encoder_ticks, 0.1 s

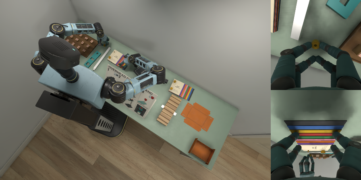R joints 73 43 -113 95 -83 25 53, 453 -74 790, 12 57 -81, -98 21 0, 76, tips 18 -46 131, 19 46 131, -19 46 131, -19 -46 131. L joints 81 23 -114 65 -91 58 147, 564 162 798, 9 1 -100, -21 98 -1, 14, tips 19 14 130, 19 -16 131, -19 -5 127, -19 5 127. Torso joints 728. Base. Camera -109 -419 2009, 27 12 -95, 35 -94 -2
2878,2534,760,3127,1098,2334,2649,76,18,-46,131,19,46,131,-19,46,131,-19,-46,131,2966,2309,751,2782,1017,2711,3722,14,19,14,130,19,-16,131,-19,-5,127,-19,5,127,728,0,0,2048

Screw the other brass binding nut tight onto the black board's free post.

2869,2528,763,3113,1107,2334,2635,76,18,-46,132,19,46,131,-19,47,131,-19,-46,132,2999,2281,764,2820,1019,2746,3695,0,19,-1,124,19,9,118,-19,8,119,-19,-8,120,727,0,0,2048
